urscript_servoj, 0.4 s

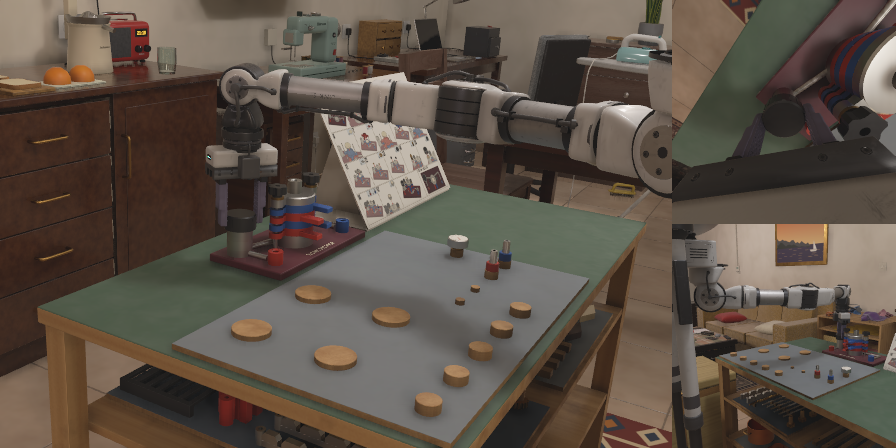R joints 18 86 -85 48 -96 92 53, 921 73 83, 0 0 -100, -39 -92 0, 53. Torso joints 599. Base. Camera -31 969 497, 61 -73 -31, -76 -65 6
servoj([0.3141, 1.5095, -1.4828, 0.8428, -1.6728, 1.5971, 0.9278])
rq_move(133)
set_torso([0.599])
set_base([0.000, 0.000, 0.0000])

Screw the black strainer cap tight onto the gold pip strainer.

servoj([0.3116, 1.4997, -1.4580, 0.8432, -1.7042, 1.6114, 1.8639])
rq_move(156)
set_torso([0.598])
set_base([0.000, 0.000, -0.0001])
